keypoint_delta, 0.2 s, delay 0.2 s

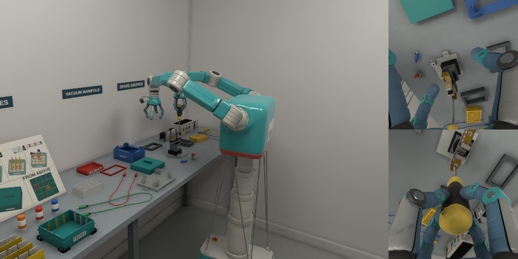R -77 396 1871, 1 100 0, -63 1 77, 23, tips 0 -15 123, 20 0 122, 0 21 122, -18 0 122. L -228 421 1736, 0 100 0, -100 0 4, 60, tips 0 37 123, 95 0 110, 0 -36 123, -93 0 111. Base. Camera 1549, 1 27 96, 100 -4 0

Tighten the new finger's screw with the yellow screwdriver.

R502506501498499539497499468t503530478i458499463m509460469r535499473 L500500500495499500504499500t500500500i501500499m500500500r497500497 B500500500
